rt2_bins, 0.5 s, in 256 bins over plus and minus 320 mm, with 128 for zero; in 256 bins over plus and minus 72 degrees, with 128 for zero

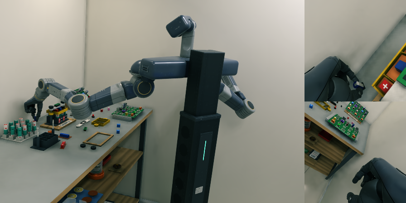R 296 -369 163, 0 0 -100, 82 57 0, 11, tips 14 28 124, 15 66 125, 7 43 74, -10 40 66, -21 39 60. L 555 573 48, 0 0 -100, -93 -36 0, 3, tips 15 -35 124, 15 -61 125, 6 -44 72, -10 -40 64, -21 -39 57. Base. Camera -1182 1041 650, 79 -56 -26, -56 -82 9

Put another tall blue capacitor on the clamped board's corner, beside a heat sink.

0 128 128 128 128 128 128 224 128 128 128 128 128 128 128 128 128 128 128 128 128 128 128 128 119 158 128 128 113 255 128 128 128 128 128 128 128 128 126 128 128 126 128 128 126 128 128 128
